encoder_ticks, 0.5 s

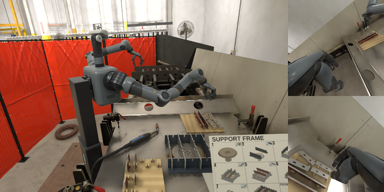R joints 47 38 -16 67 18 -84 49, 726 -418 258, -2 1 -100, 77 -64 -2, 13, tips 17 32 124, 25 61 125, 6 61 124, -13 40 66. L joints 74 101 -45 126 103 -69 28, 517 243 485, 0 -1 -100, -92 39 0, 45, tips 17 -16 123, 26 -78 125, 6 -77 125, -15 -78 121. Torso joints 867. Base. Camera -326 -1099 714, 52 78 -34, 82 -57 -5
2582,2481,1861,2816,2253,1094,2609,13,17,32,124,25,61,125,6,61,124,-13,40,66,2892,3196,1541,3476,3220,1265,2363,45,17,-16,123,26,-78,125,6,-77,125,-15,-78,121,867,0,0,2048

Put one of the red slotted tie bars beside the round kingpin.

2572,2486,1867,2832,2254,1089,2608,14,17,31,124,25,62,125,6,61,124,-13,41,66,2894,3199,1544,3483,3220,1266,2369,45,17,-16,123,27,-78,125,6,-77,125,-15,-78,120,867,0,0,2095
